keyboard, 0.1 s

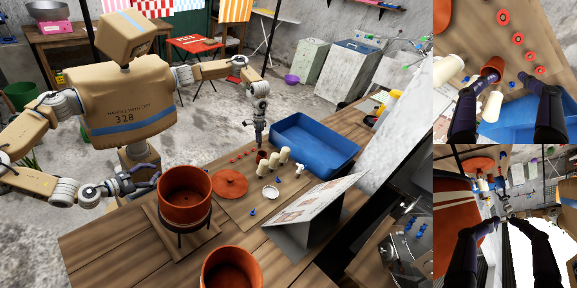R -181 679 608, 75 13 65, -61 -25 75, 15, tips 0 -16 146, 0 16 146. L 298 794 953, 16 98 -16, 0 16 99, 36, tips 0 32 146, 0 -20 147. Base. Camera 907, 6 65 76, 100 -9 0

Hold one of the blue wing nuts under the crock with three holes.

R> f10 w5 k5 e4 l7 L> d21 f5 w1 i2 q4 l1 x15 thumb 0 -4 0 index 0 2 0
